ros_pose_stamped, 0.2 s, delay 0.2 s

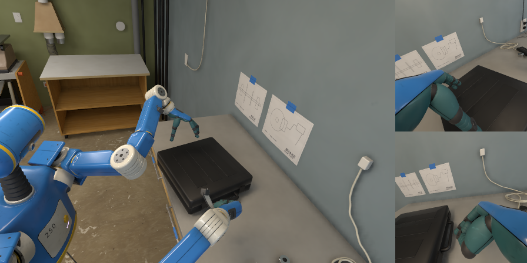R 708 36 158, -19 77 -60, 98 18 -7, 0, tips 21 44 80, 18 48 125, 6 44 75. L 565 352 214, 13 -32 -94, -96 -27 -5, 96, tips 15 12 123, 21 -106 124, 4 -106 125. Base. Camera 553 -528 829, 6 83 -55, 100 -2 8
right_pose: {position: {x: 0.7085, y: 0.0363, z: 0.1580}, orientation: {x: -0.584, y: -0.679, z: -0.260, w: 0.361}}
right_gripper: {position: 0.0000}
right_thumb: {thumb_x: 0.0212, thumb_y: 0.0441, thumb_z: 0.0804}
right_index: {index_x: 0.0177, index_y: 0.0476, index_z: 0.1245}
right_middle: {middle_x: 0.0062, middle_y: 0.0437, middle_z: 0.0747}
left_pose: {position: {x: 0.5652, y: 0.3521, z: 0.2138}, orientation: {x: 0.783, y: -0.597, z: 0.152, w: 0.087}}
left_gripper: {position: 0.0960}
left_thumb: {thumb_x: 0.0153, thumb_y: 0.0123, thumb_z: 0.1230}
left_index: {index_x: 0.0212, index_y: -0.1056, index_z: 0.1243}
left_middle: {middle_x: 0.0037, middle_y: -0.1061, middle_z: 0.1251}
base: {forward: 0.0000, left: 0.0000, turn_left: 0.000}

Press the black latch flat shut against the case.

right_pose: {position: {x: 0.7056, y: 0.0329, z: 0.1587}, orientation: {x: -0.584, y: -0.679, z: -0.260, w: 0.361}}
right_thumb: {thumb_x: 0.0219, thumb_y: 0.0448, thumb_z: 0.0809}
right_index: {index_x: 0.0172, index_y: 0.0478, index_z: 0.1244}
right_middle: {middle_x: 0.0061, middle_y: 0.0437, middle_z: 0.0746}
left_pose: {position: {x: 0.5638, y: 0.3518, z: 0.2144}, orientation: {x: 0.783, y: -0.597, z: 0.152, w: 0.087}}
left_thumb: {thumb_x: 0.0154, thumb_y: 0.0121, thumb_z: 0.1233}
left_middle: {middle_x: 0.0038, middle_y: -0.1058, middle_z: 0.1255}
base: {forward: 0.0001, left: -0.0002, turn_left: 0.000}
